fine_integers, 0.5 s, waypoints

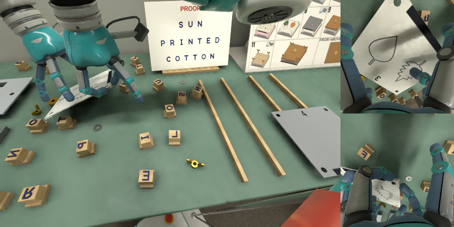R 418 -41 877, 3 2 -100, -59 81 -1, 18, tips 0 -17 111, 77 0 121, 0 15 111, -77 0 121. L 498 18 855, -31 -21 -93, -11 -96 25, 126, tips 0 89 112, 89 0 112, 0 -89 112, -89 0 112. Base. Head -30 50. Camera 143 -39 1075, 56 -32 -77, -50 -87 0
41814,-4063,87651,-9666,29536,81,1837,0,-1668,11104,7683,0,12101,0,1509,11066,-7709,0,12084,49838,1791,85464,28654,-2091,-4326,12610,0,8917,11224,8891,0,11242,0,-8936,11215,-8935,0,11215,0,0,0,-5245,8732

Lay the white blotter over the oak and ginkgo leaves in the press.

41786,-4052,87672,-9666,29532,80,381,0,-1276,10873,7693,0,12094,0,918,10734,-7765,0,12111,49334,1466,83560,28625,-2252,-4383,12610,0,8868,11271,8872,0,11299,0,-8893,11256,-8892,0,11256,5,1,-6,-5240,8732
